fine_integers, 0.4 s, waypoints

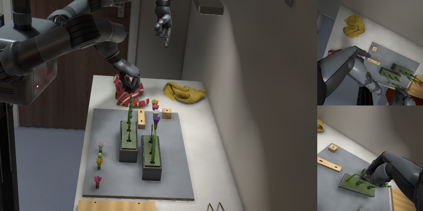R 423 133 256, 0 1 -100, 100 7 0, 0, tips 17 38 123, 24 55 125, 6 53 124, -14 43 56. L 488 424 388, -11 -85 -52, -26 -48 84, 70, tips 17 12 122, 29 -105 124, 6 -44 75, -13 -41 66. Base. Camera 752 -1475 1092, -11 87 -48, 98 18 9
42298,13325,25605,-21348,-22921,-162,0,1695,3756,12276,2419,5486,12456,560,5296,12428,-1354,4260,5621,48781,42402,38755,20898,-3458,415,7038,1662,1240,12200,2895,-10491,12388,560,-4404,7490,-1315,-4066,6613,0,0,0

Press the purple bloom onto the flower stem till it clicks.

43042,14123,24792,-21331,-22929,-266,0,1803,4540,12081,2419,4993,12258,560,4905,12235,-1341,4264,5613,48743,42390,38775,20888,-3459,413,7060,1669,1215,12225,2876,-10459,12390,560,-4408,7427,-1322,-4065,6623,-13,1,1
